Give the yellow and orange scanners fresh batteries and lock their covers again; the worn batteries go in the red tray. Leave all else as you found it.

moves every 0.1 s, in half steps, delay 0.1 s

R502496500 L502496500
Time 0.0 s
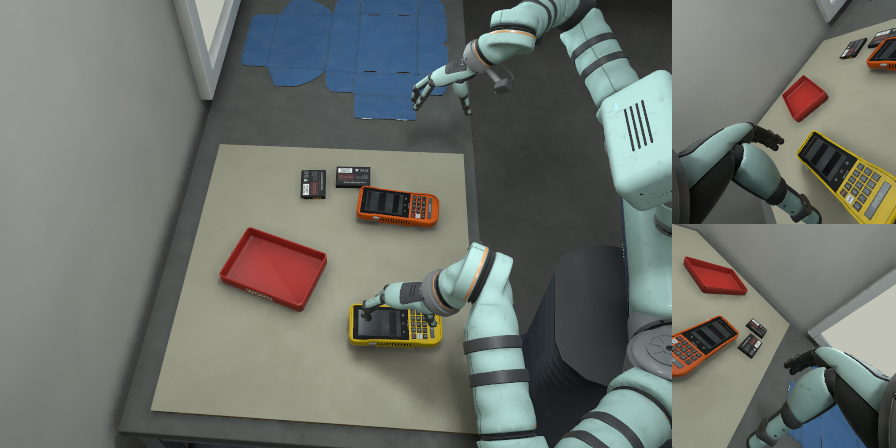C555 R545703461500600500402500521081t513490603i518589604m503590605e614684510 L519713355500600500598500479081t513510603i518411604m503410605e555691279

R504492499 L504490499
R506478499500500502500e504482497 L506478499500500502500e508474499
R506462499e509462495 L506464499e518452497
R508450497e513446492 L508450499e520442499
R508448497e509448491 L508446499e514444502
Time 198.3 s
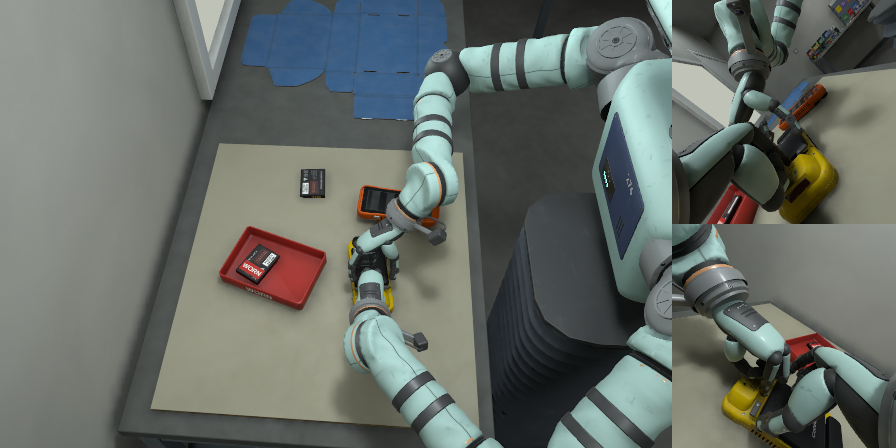C555 R510731384501594466400499495038t513505605i513574605m505537562e549693474 L508736379496592539504539408000t517464568i514458605m505463562e556702286

Rt500489500i500511500 Lt500499500i499492501
Rt500486498i500512498 Li499492501
Ri500508498 Li499493501
hold
hold
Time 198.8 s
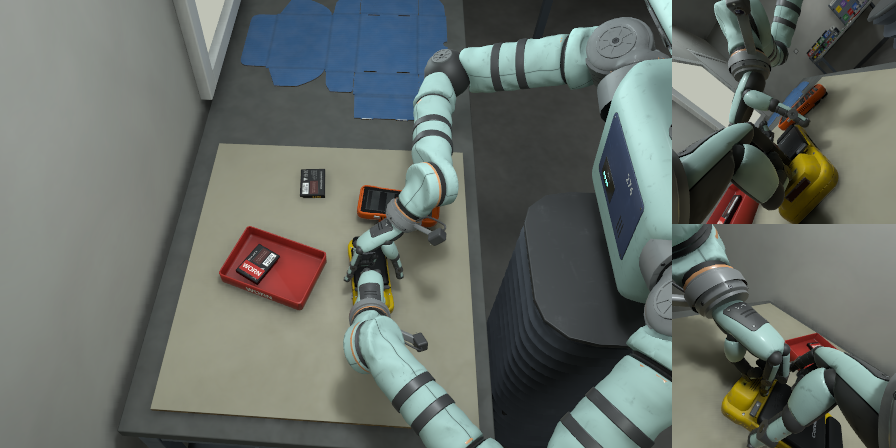C555 R510731384501594466400499495057t513492604i513586605m505537562e549693474 L508736379496592539504539408000t518463568i514458605m505463562e556702286

Rt500499500
Rt500499500
hold
R500500502t500508500i500495501
R500504502502500500500t500510499i500490499 L504496502
R500506502t500509497 L506498502i499493501
Rt500506495i500494494 L504502504i499494501
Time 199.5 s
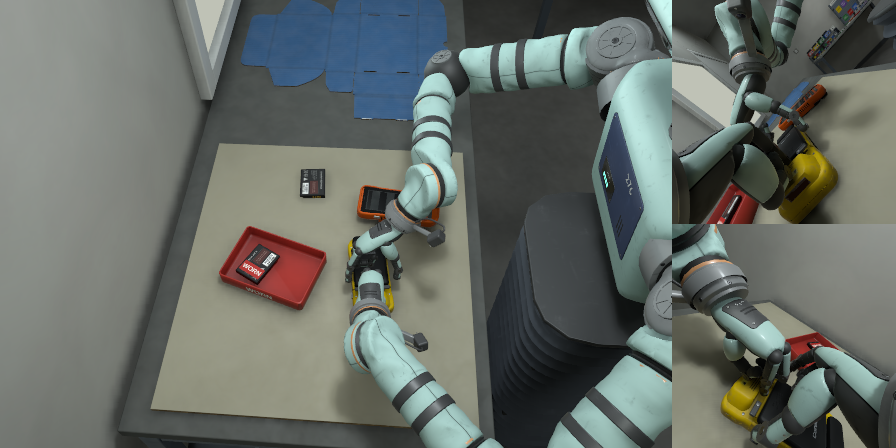C555 R509732384501594466400499495048t513498603i513580604m505537562e549693474 L509736379496592539504539408000t518463568i514457605m505463562e557702286

R502500500t500513500i500489501 L502506504
R502502500t500500499i500500498 L502508502t500501500
R502504500t500508498i500493499 L502512502i499496500
Rt502524494i502476494m500500498 L502516504i499496500
Rt500496499i500503498m500500501 L502518504i499497500
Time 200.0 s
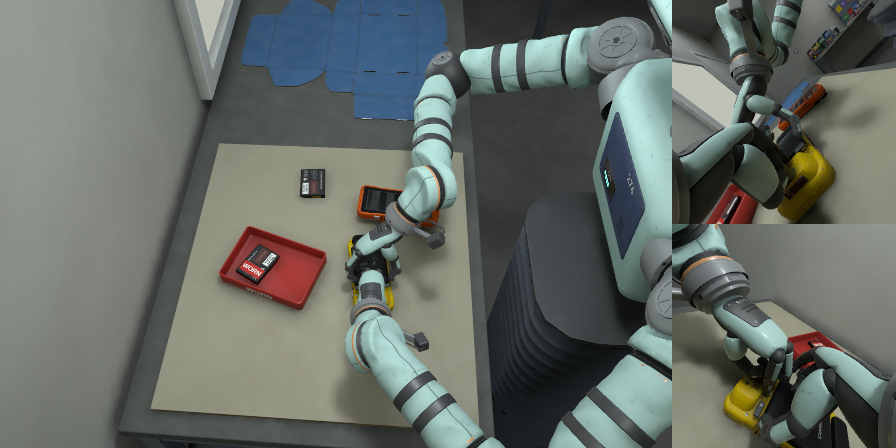C555 R509733384501594466400499495032t513509600i513570601m505537562e549694473 L509736379496592539504539408000t518462567i514456606m505463562e557703286

Rt500502500i500498499m500500499 L502520504i499497500
Rt499485499i499516499m500500501 L502522506t500502501i499498500
Rt499491499
Rt500492499 Lt500503502
Ri500503500 Li500499500
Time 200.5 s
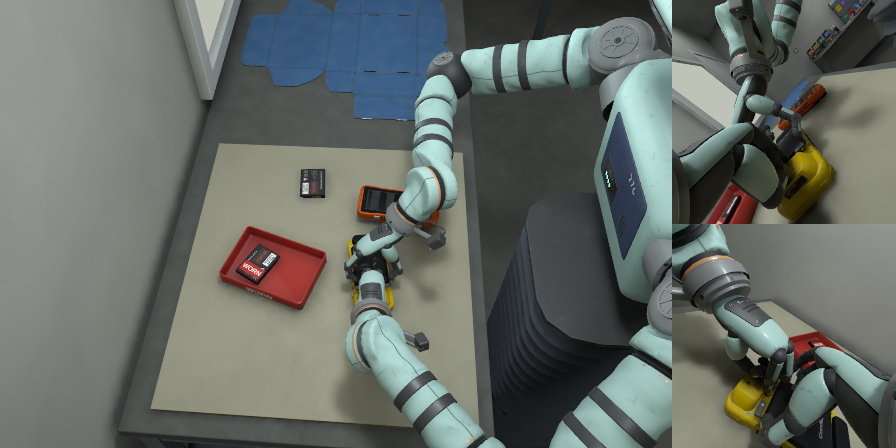C555 R510733384501594467400499495038t512505598i513575599m505537562e549694473 L509736379496592539504539408000t517462567i514455606m505463562e556703287

Lt501503502
Rt499499500 Lt501504502i500500499
Rt500499500 L502522504
R498498502
R496498502
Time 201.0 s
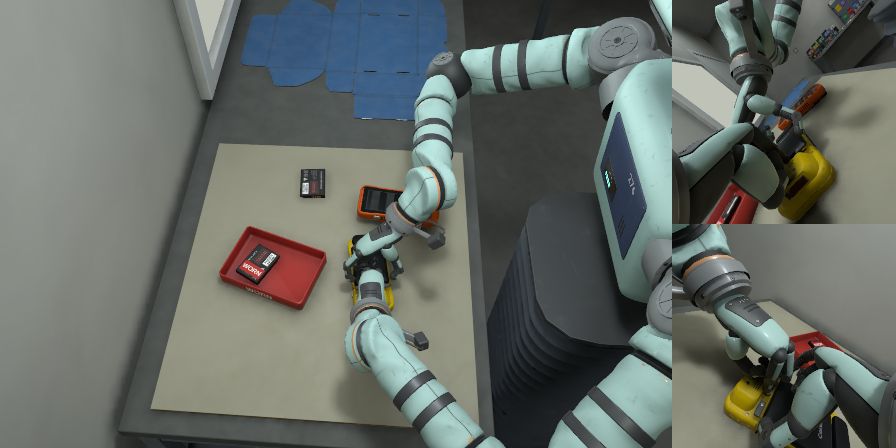C555 R509733384501594467400499495042t512502598i513576599m505537562e549694473 L509736379496592538504539408000t518462567i514456606m505463562e556703287

Lt500504502i500500499
hold
hold
R500506504498498500500t500504495i500496495
R500512506498496500500t501512499i501487499m500500499 Lt500504503i500500499
R498512506t500501498i500499498m500500501
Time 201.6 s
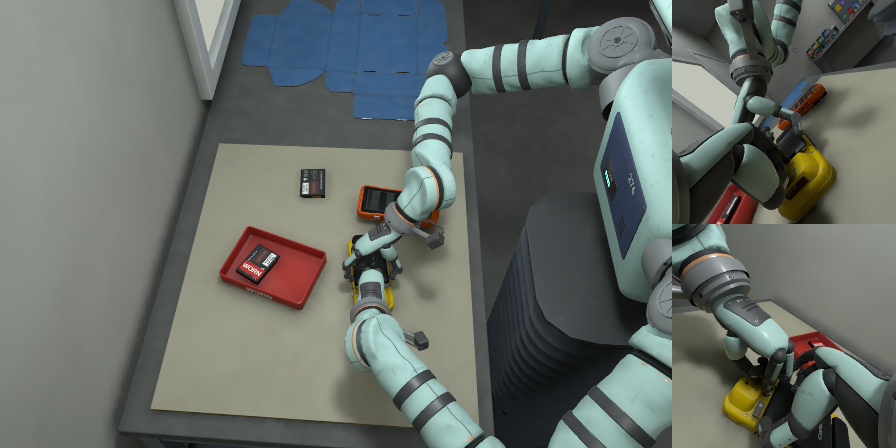C555 R509734384501594466400499494040t513503597i513575598m505537562e549694474 L509736379496592538504538408000t518463567i514457605m505463562e556702287

R498508504t500508500i501492499m500500499 Li500500499
R498506502t501522496i503480493m500500498 Li500500499
R498506500t501526495i503476492m500500497
R496506502t502527491i503482490m500500497
Rt502529484i502489491m500500497 Li500500499
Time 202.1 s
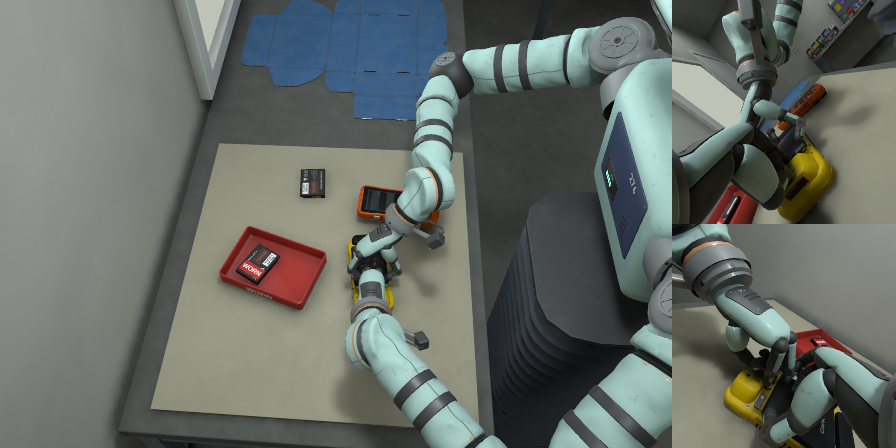C555 R510736385502594466400499493020t514511596i516552591m505537560e550695474 L509736379496592538504538408000t517463567i514457605m505463562e556703287

Rt502529484i501494495m500500497 Lt501504503i500500499
Rt503527485i500496498
Rt505523488i501494500m500500498 L502524500502500498500
Rt503514494i501491498m500501498 L504524500t501504503
Rt503510496i502492497m500500498
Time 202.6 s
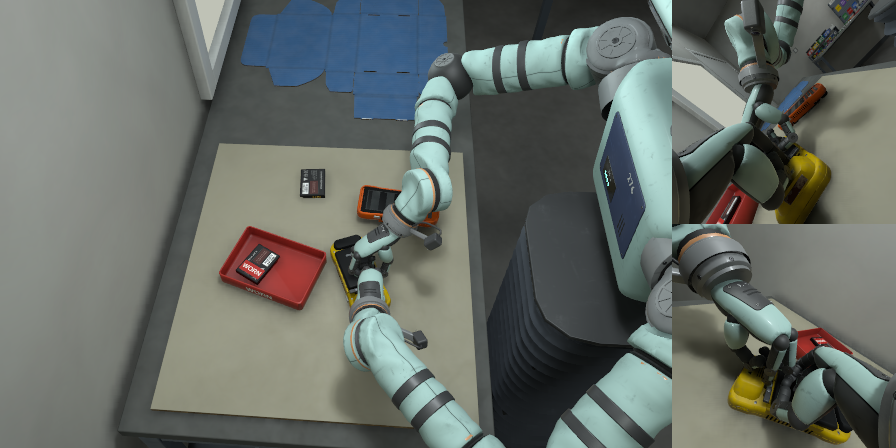C555 R509737385501594466400499493000t514535585i517544586m505537556e550696474 L508736380496592538504538408000t518463567i514457605m505463562e556702287

Rt501493504i499501505m500500507
Rt501497503i500500504 Li500501499
Rt501500502i500500503
Rt500503501 Li500501499
Rt500504501i500498500 Li500501499
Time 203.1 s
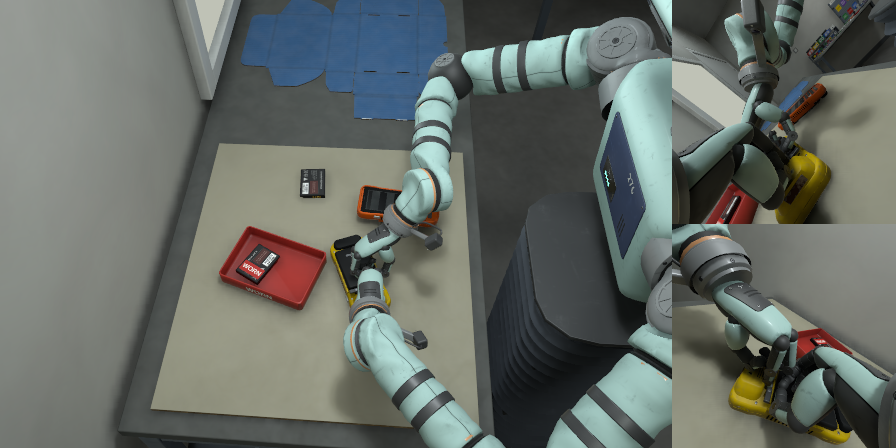C555 R509736385501594466400499493000t515533590i516544592m505537562e550696474 L508736380496592538504538408000t518463567i514457605m505463562e556702287

Rt500501499i500497499m500500499 L500498500500500500500i500501499
Rt500502498i500496498m500500497 Lt501505504i500501499
Li500501499
Rm500500497 Lt500502502
Li500499500
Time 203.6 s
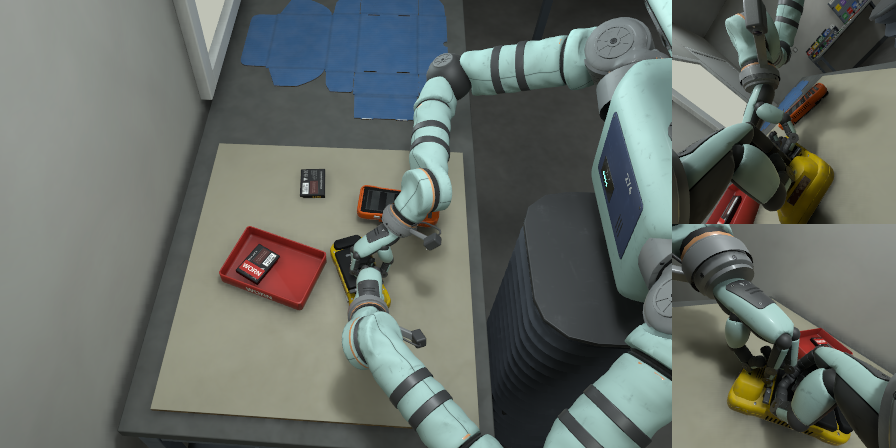C555 R508736385501594466400499493000t515534590i516543592m506537560e550696475 L508736380497593538504538408000t519465569i514459605m505463562e556702287

R502494500t502511494i503489493 L504498500t500501501
R502488500t504520486i505482484m500500498 L502490500
R502482500t503518488i504484486m500500499 L502478498i500498500
R502480500t501502500i500499499m500500501 L504464490t499498498
R502484500500498500500t499482507i497522507m500501503 L506462476502502500500i500499500
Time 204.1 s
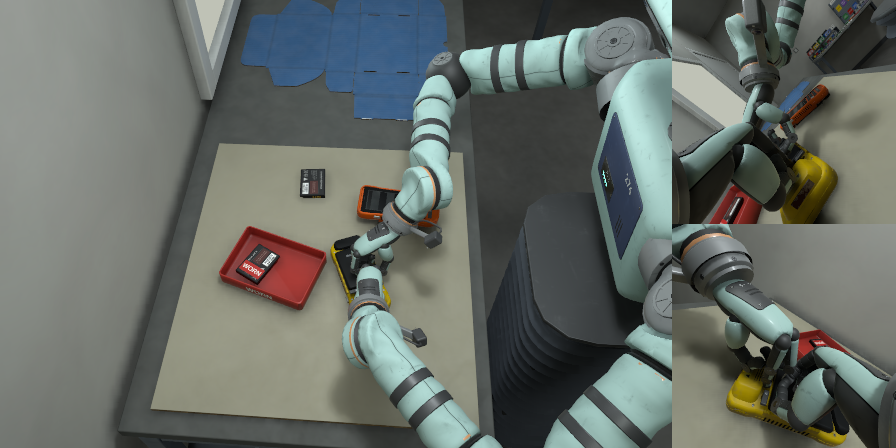C555 R509734385501594466400499493000t514535590i516542591m506537557e550695475 L508734380497592538504538408000t518465570i515460604m505463562e555701286

R498492500500492500500t499471507i497533506 L506472464502504498500
R496498500500490500500m500500502 L506482458500506498500t500499499i499500500
R496498500500488500500t499483501i499515500m500499503 L506482456502506498500t500499499i499500500
R496498500500488500500 L506486464502504498500i500499501
R496498500500488500500 L504494482i500498501
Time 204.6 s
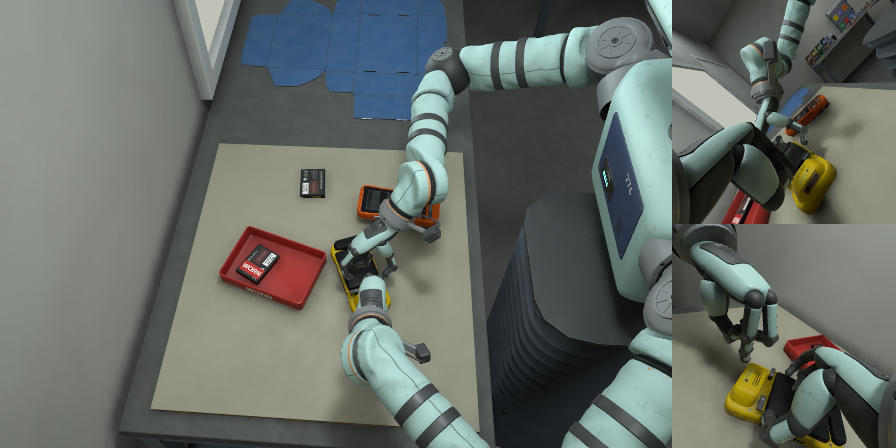C555 R508733385504594466401499486036t513507597i513573598m506537561e549693476 L509727370499592540501540408000t517464568i515462604m505463562e559697280

R494498502500488500500
R494498502500488500500 L502498502
R496498502498488500500
R496500500498490502500
R496500500500492502500
